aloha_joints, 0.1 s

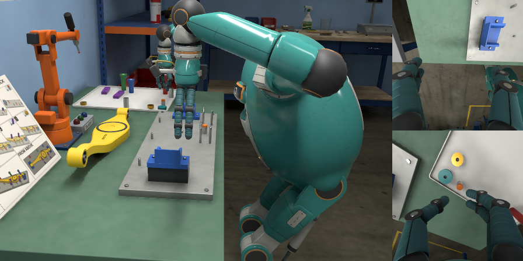R joints 99 93 -74 101 100 -85 84, 489 -397 900, -1 0 -100, 60 -80 0, 31, tips 0 -25 145, 12 24 146, -12 23 146. L joints 129 129 -82 121 -68 106 -68, 300 466 1034, -1 -1 -100, 0 -100 1, 126, tips 0 75 145, 12 -74 147, -12 -74 147. Torso joints 399. Base. Camera 213 1334 1330, 7 -94 -34, -100 -8 3
[2.245, 2.256, -1.438, 2.105, -1.178, 1.858, -1.194, 1.00, 0.000, 0.075, 0.145, 0.012, -0.074, 0.147, -0.012, -0.074, 0.147, 1.723, 1.631, -1.289, 1.756, 1.754, -1.478, 1.461, 0.25, 0.000, -0.025, 0.145, 0.012, 0.024, 0.146, -0.012, 0.023, 0.146, 0.399, 0.000, 0.000, 0.000]

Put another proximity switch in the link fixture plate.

[2.245, 2.255, -1.438, 2.104, -1.178, 1.858, -1.194, 1.00, 0.000, 0.075, 0.145, 0.012, -0.074, 0.147, -0.012, -0.074, 0.147, 1.706, 1.622, -1.294, 1.753, 1.743, -1.459, 1.460, 0.25, 0.000, -0.024, 0.145, 0.012, 0.024, 0.146, -0.012, 0.023, 0.146, 0.399, 0.000, 0.000, 0.000]
